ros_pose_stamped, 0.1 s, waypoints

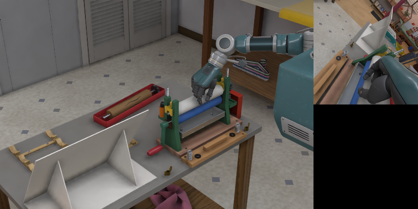R 580 -145 180, 9 0 -100, 2 100 0, 10, tips 15 29 125, 15 65 125, 7 44 74, -10 40 66, -21 39 60. Base. Camera -491 1057 1116, 64 -57 -51, -67 -74 -1
pose: {position: {x: 0.5795, y: -0.1454, z: 0.1800}, orientation: {x: 0.008, y: 0.999, z: 0.000, w: 0.043}}
gripper: {position: 0.0103}
thumb: {thumb_x: 0.0151, thumb_y: 0.0289, thumb_z: 0.1248}
index: {index_x: 0.0150, index_y: 0.0647, index_z: 0.1253}
middle: {middle_x: 0.0065, middle_y: 0.0438, middle_z: 0.0740}
ring: {ring_x: -0.0101, ring_y: 0.0405, ring_z: 0.0656}
little: {little_x: -0.0211, little_y: 0.0394, little_z: 0.0596}
base: {forward: 0.0000, left: 0.0000, turn_left: 0.000}

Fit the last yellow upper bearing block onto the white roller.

pose: {position: {x: 0.5855, y: -0.1459, z: 0.1803}, orientation: {x: 0.008, y: 0.999, z: 0.000, w: 0.043}}
gripper: {position: 0.0110}
thumb: {thumb_x: 0.0151, thumb_y: 0.0291, thumb_z: 0.1248}
index: {index_x: 0.0149, index_y: 0.0652, index_z: 0.1258}
middle: {middle_x: 0.0065, middle_y: 0.0439, middle_z: 0.0742}
ring: {ring_x: -0.0102, ring_y: 0.0405, ring_z: 0.0654}
little: {little_x: -0.0207, little_y: 0.0394, little_z: 0.0596}
base: {forward: 0.0002, left: 0.0001, turn_left: 0.000}
